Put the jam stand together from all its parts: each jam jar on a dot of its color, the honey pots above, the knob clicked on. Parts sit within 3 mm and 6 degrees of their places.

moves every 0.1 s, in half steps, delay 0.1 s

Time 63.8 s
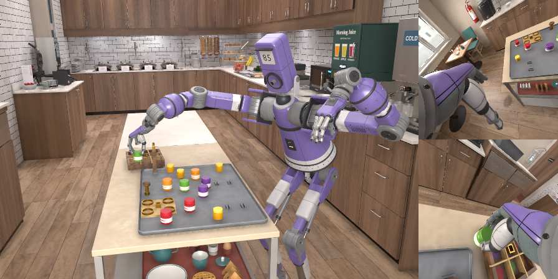C515 R407630676500600500406500534033t515523624i524571625m506572625r490542557e482572724 L598583557500600500575500566096t515512623i521394624m504394625r487393622e673582585

R533490607500504500500
R544490602500504500500
R549492599501506498500
R550496594e539532599
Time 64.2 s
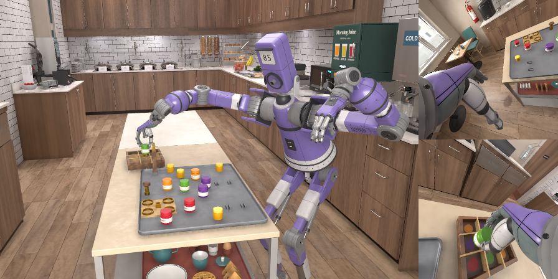C515 R415628698499600500407500537033t515523624i524571625m506572625r490542556e488574748 L598583557500600500575500566096t515512623i521394624m504394625r487393622e673582585

R540510573501502498500
R527524552
R514528526
R504524508
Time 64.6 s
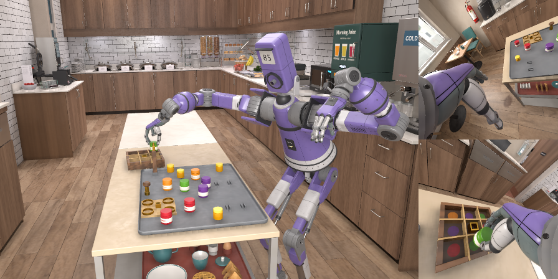C515 R422632710500600500407500537033t515523624i524571625m506572625r490542556e493580759 L598583557500600500575500566096t515512623i521394624m504394625r487393622e673582585

R500514500
R500506500
R500502500
hold
